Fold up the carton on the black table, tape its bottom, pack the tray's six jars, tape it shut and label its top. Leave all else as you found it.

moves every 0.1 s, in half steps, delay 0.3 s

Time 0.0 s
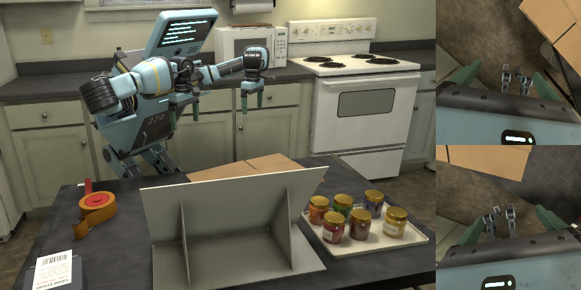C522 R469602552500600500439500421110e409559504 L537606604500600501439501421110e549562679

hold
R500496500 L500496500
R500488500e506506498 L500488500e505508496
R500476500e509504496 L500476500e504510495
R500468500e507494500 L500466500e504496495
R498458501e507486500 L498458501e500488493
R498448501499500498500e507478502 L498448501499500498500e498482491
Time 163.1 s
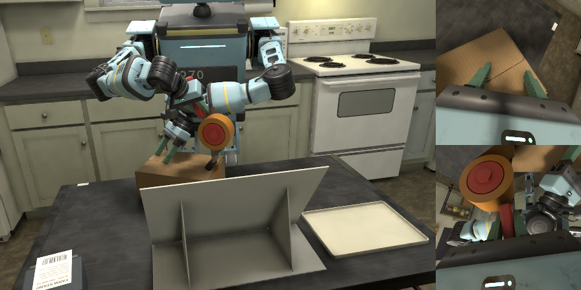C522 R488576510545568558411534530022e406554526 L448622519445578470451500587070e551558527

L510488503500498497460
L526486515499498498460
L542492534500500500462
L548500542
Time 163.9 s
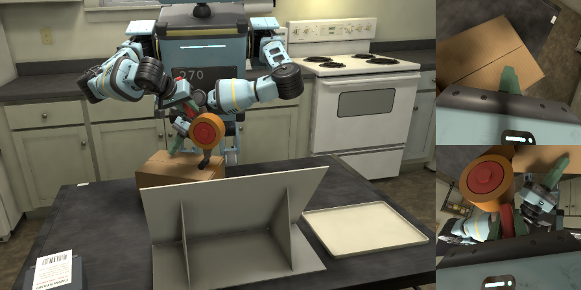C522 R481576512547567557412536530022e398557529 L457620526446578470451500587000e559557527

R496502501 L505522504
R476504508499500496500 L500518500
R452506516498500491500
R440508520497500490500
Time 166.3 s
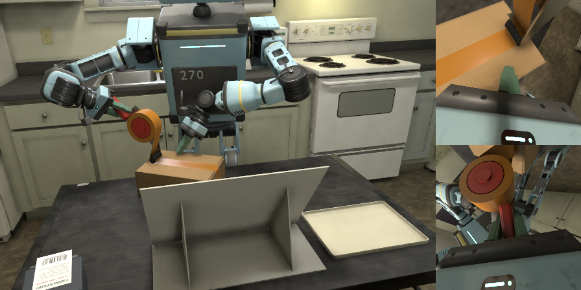C522 R421583532570551550433571523022e350558574 L462622531445578469451500587000e565560529

R464510512498500497500
R473514507498498494500
R481520504
R487528502498500494500e498498504
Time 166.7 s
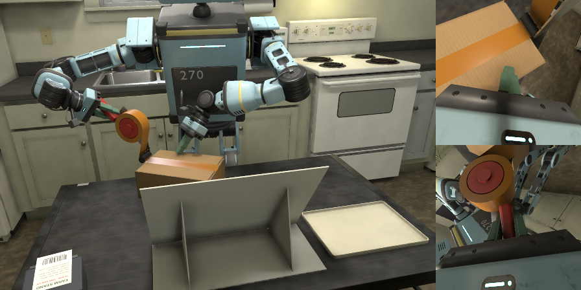C522 R410585536572549549436573522022e346554582 L462622531445578469451500587000e565560529

R493530500498500494500 Le492500499
R505522496
R514514495499500496500
R511506494
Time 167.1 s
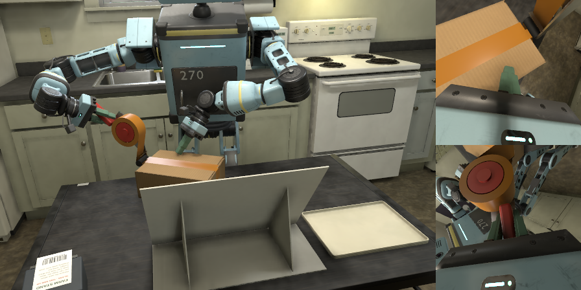C522 R406591537574547548438576521022e345553584 L462622531445578469451500587000e565560529

hold
hold
hold
R505506496499502498500
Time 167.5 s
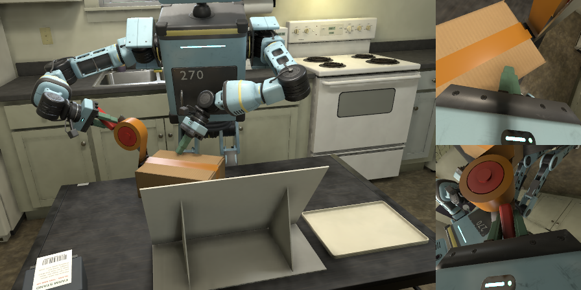C522 R408593537574547549438576521022e346555583 L462622531445578469451500587000e564559528

R509516496500500500500
R511522494500500500500
R512520493500500500500
R518506491501502504500
R527490490503502510500
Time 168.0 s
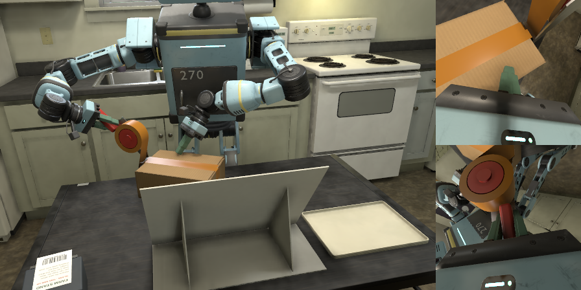C522 R408596536572548549436574521022e346556583 L462622531445578469451500587000e564559528

R530484487504500512500
R530482487506500511500
R529484489504502509500
R527486490503502508500
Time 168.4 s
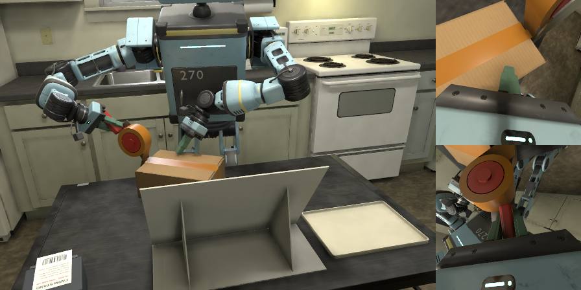C522 R412596535567554551429567523022e348557580 L462622531445578469451500587000e564559528

R521490492501502502500
R512494493
hold
hold
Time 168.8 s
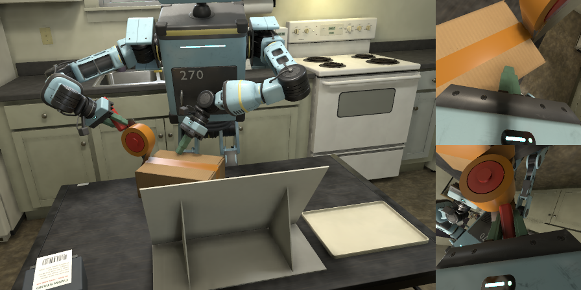C522 R417593533559560553421555526022e350558574 L462622531445578469451500587000e564559528

R484496505
R458490514495502486500
R438476521497502490500
R435458520498500494500
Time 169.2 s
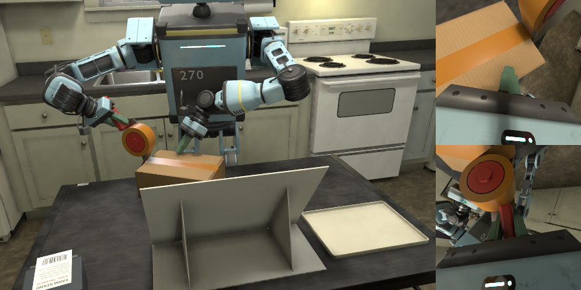C522 R417593533559560554421555526022e351558573 L462622531445578469451500587000e564559528

R441442511
R447438502496498498500
R459468485478498504500
R473506467458500511500
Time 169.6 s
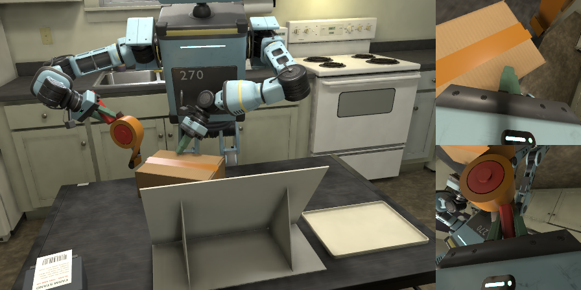C522 R404586537564557551425561525022e346552582 L462622531445578469451500587000e564559528

R484530452449500515500
R487542442446498518500
R489548438443498517500
R490552436443498517500
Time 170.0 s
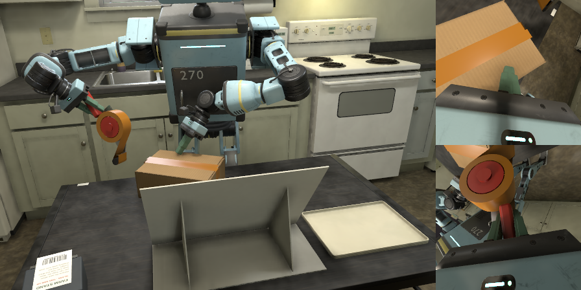C522 R397583533560571538421560512022e344546586 L462622531445578469451500587000e564559528

R491552434443498517500
R490550433443500517500
R490548433443500517500
R490546433443498517500
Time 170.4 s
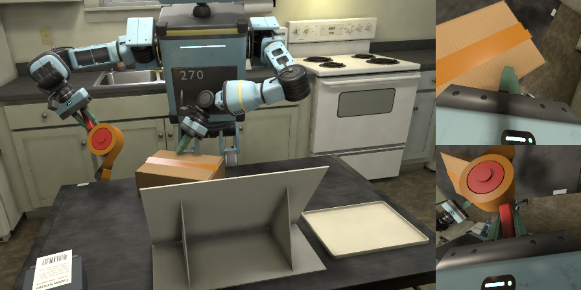C522 R395594519549587504414549487022e343544590 L462622531445578469451500587000e564559528

R491544434444498519500
R491544437444500519500
R495540449449498515500
R497536462455498513500
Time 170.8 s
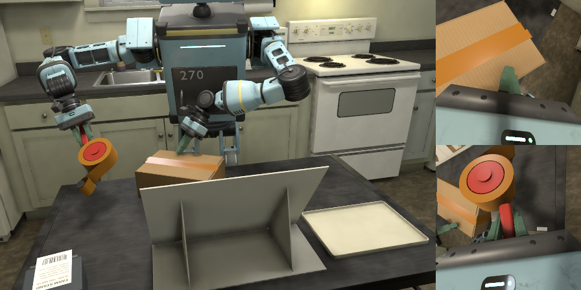C522 R393605505536587467408527471022e342544593 L462622531445578469451500587000e564559528

R499542468463498510500
R500570473478498504500
R499600478490500500500
R499616488497500500500
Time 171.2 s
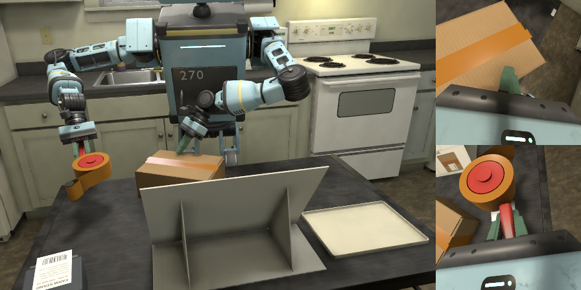C522 R392613495527573438407504465022e342547593 L462622531445578469451500587000e564559528

R500610497
R500578500
R498550501
R500530500
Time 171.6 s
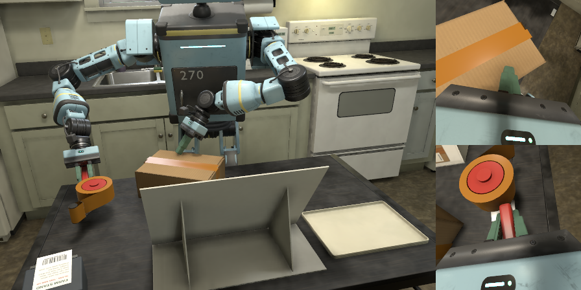C522 R392635491526570433407500463022e346560590 L462622531445578469451500587000e564559528

R501522502
R499510498
hold
hold
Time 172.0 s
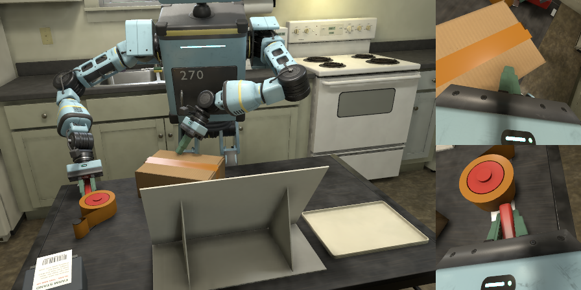C522 R392646491526570433407500464022e349568589 L462622531445578469451500587000e564559528

R500502500500500500528 L507476500
R498496501501500502500 L520438497
R494452512 L541420495500506500500
R493408520 L565434494500510500500
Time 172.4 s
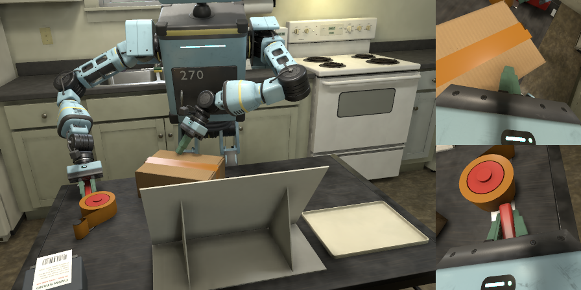C522 R392646491527569433407501464023e349569589 L463622531445578469451500587000e564559528

R495398496 L577440493500512500500
R500412460 L580442491502512499500
R505426422500500500500 L582444489502510499500
R506436401500500500490 L577448490500510500500
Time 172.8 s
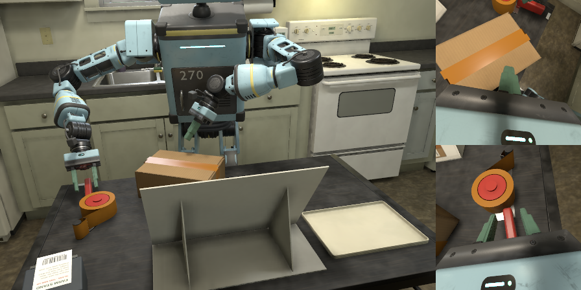C522 R390633493526569433407500464050e346561592 L473606530444578472455500589000e575547528

R509446394 L546468496
R507454398499504496500
R504474425505518479500 L499502498
R502486452507534462500e517514470
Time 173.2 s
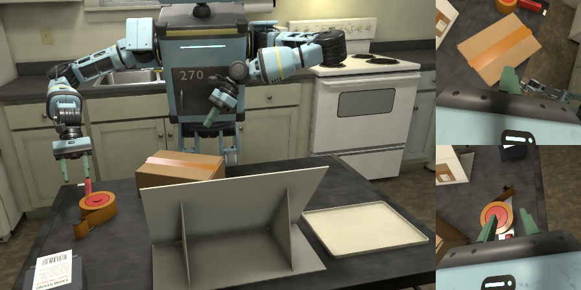C522 R392617475526569433407500464042e347560584 L490594528442578476462500592000e595532537

R501490464507540455500 L500500500e496492498
R501492467506542454500 Le497490500
R501496467506542454500
R502500466506540454500
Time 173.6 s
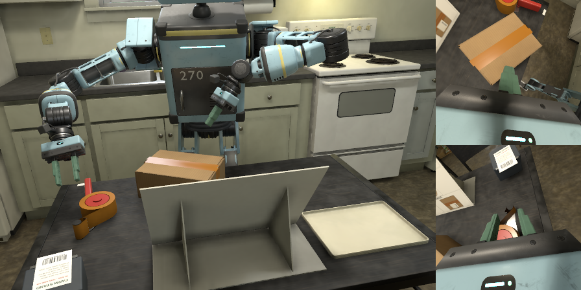C522 R393611460528567431404520480040e353565572 L491594528443579477462500593000e597531538

R501502464506540454500
R498498464507540455500
R499500466508540454500
R499500466507540452500
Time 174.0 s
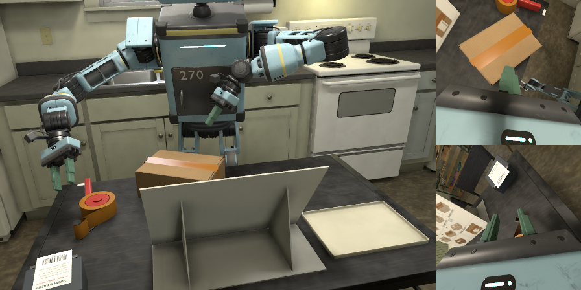C522 R393610453529561426416553511040e357569569 L491594528443579477462500593000e596530538

R499502466506540454500
R499502466507540455500
R499500468508538457500
R499500471506534461500
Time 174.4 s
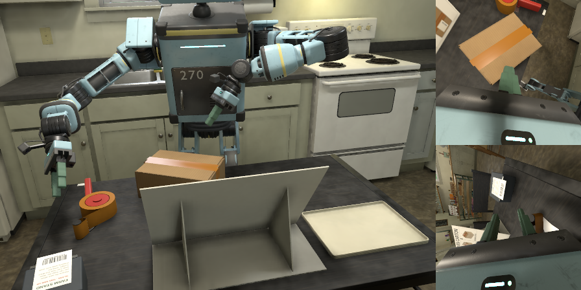C522 R393610445526556421446576536040e363575565 L491594528443578477462500593000e596530538

R499500481503524473500
R498500491500512487500
hold
hold
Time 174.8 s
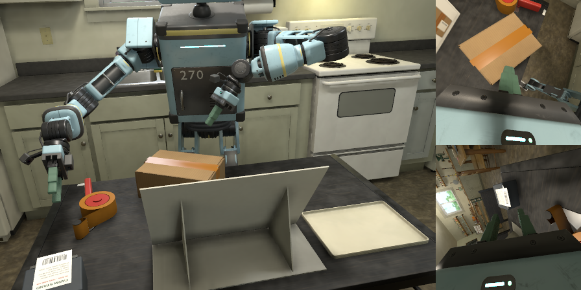C522 R393610438522553418483585551040e370580560 L491594528443578477462500593000e596530538

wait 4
R501500502
hold
hold
hold
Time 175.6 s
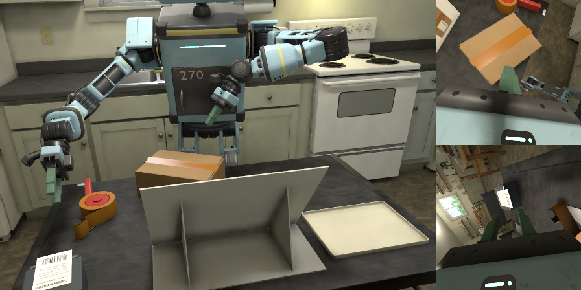C522 R393610438521553417487585551040e371581560 L491594528443578477462500593000e596530538

B501498502
B505492509
B509483517
B513476524
B516472529
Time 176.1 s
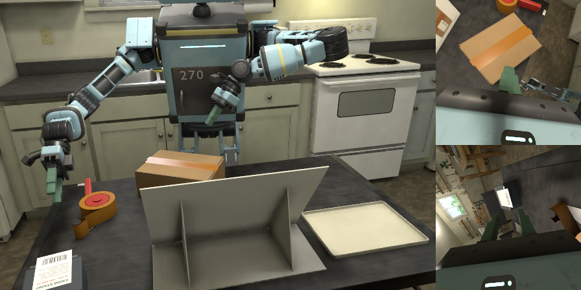C522 R394610437521553418487585551040e371581560 L491594528443578476462500592000e596530538

B516472529
B514476526
B511482519
B506490511
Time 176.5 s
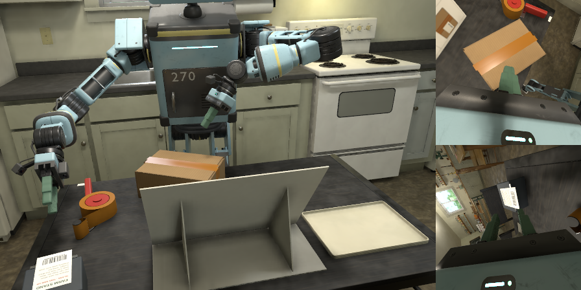C522 R397610424527553419483585550040e366581547 L487594522445579472455500589000e592530540

hold
R502496503
hold
hold
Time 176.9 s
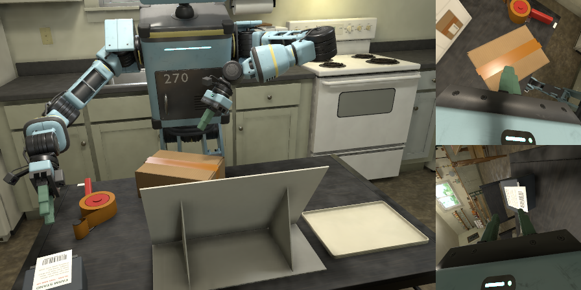C522 R400610415531553421481585549040e362581534 L484594517446579469450500587000e588530542

hold
hold
hold
hold
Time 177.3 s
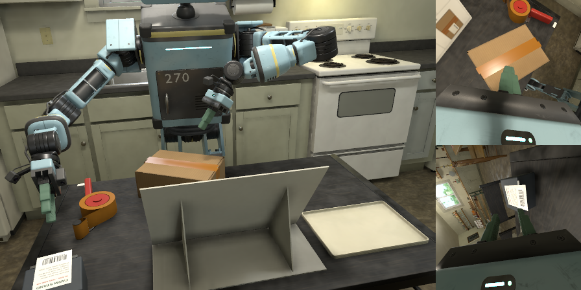C522 R400610416531553421481585549040e362581535 L485594518446578469450500587000e589530542

hold
R504528495
R506554491
R509566488
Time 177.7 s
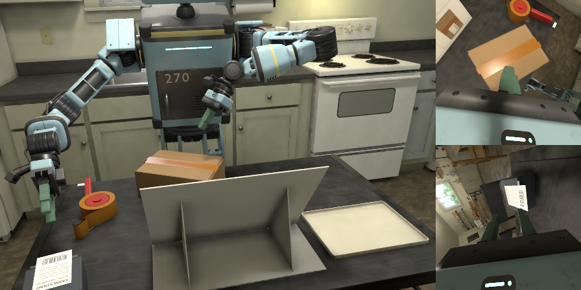C522 R400610416531553421481585549040e362581534 L485594518446578469450500587000e589530542

R509560488
R509550486
R509538481
R509524478
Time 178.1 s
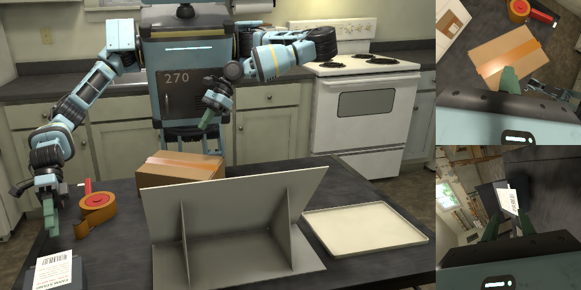C522 R401621414531553421481585549040e366584533 L485594518446579469450500587000e589530542

R509514478
R509508476
R508506477
R507494485
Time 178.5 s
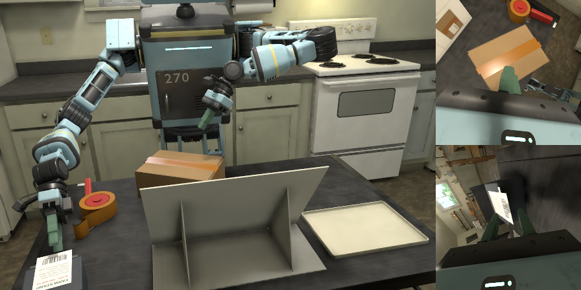C522 R403628410531553421481585549040e374585529 L485594518446579469450500587000e589530542

R501482494
hold
R498496501
hold
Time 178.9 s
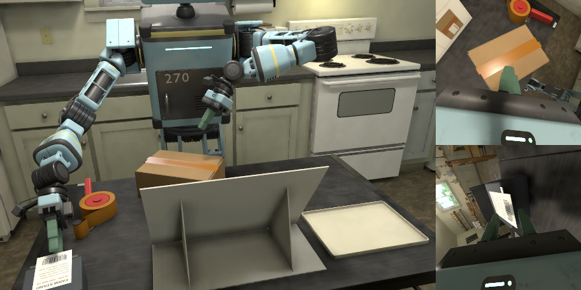C522 R405628406531553421481585549040e379583525 L485594518446579469450500587000e589530542

R500500500500500500460
hold
hold
hold
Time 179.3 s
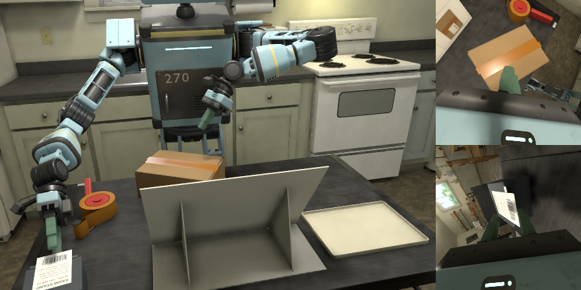C522 R405627406531553421481585549039e378583525 L485594518446579469450500587000e589530542

hold
hold
hold
hold
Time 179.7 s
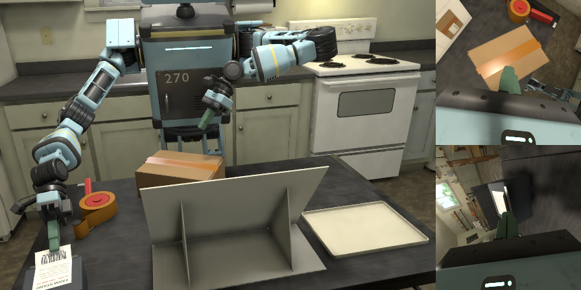C522 R405627406531552421481585549000e378583525 L485594518446578469450500587000e589530542

R502482499
R502462496
R502450496
R498452501e477482499
R495440514e460482510
